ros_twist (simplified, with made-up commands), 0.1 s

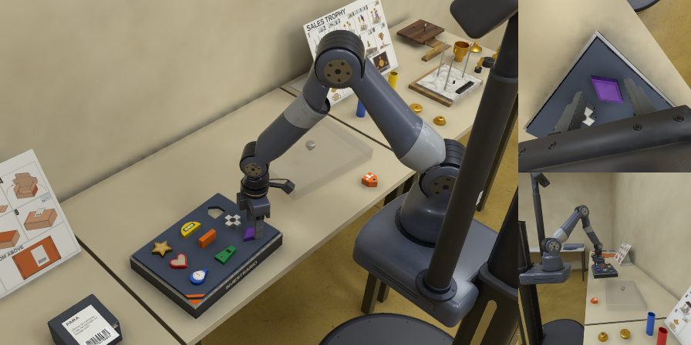R 412 253 87, 0 0 -100, -89 46 0, 58. Base. Camera -380 1050 1232, 53 -54 -65, -70 -71 2

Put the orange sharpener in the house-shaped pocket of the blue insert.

twist: {linear: {x: -0.026, y: -0.260, z: 0.057}, angular: {x: 0.00, y: 0.00, z: -0.59}}
gripper: {position: 0.058}
cmd_vel: {linear: {x: 0.000, y: 0.000}, angular: {z: 0.00}}
